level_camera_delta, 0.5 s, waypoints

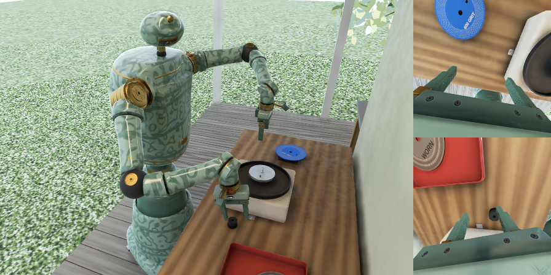R 99 743 745, 18 98 -5, -96 19 21, 62. L 265 663 1207, 0 100 0, -37 0 -93, 110. Base. Camera 837, 0 50 87, 100 0 0

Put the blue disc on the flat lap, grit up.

R497521549506497521500 L500500500 B500500500
